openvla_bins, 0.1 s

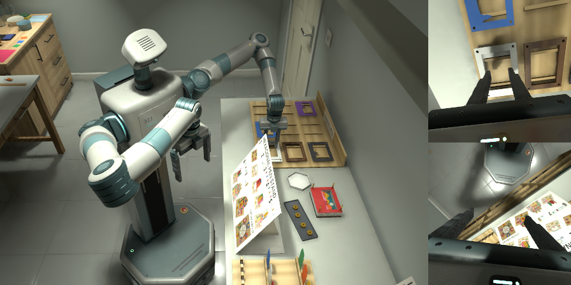R -76 91 1237, 2 75 67, 71 -48 52, 128. L 285 14 1726, 2 75 67, 100 -2 -1, 43. Base. Camera 1227, -3 -75 -67

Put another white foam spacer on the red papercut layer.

128 128 128 128 128 128 255 128 131 130 128 128 128 86 128 128 128
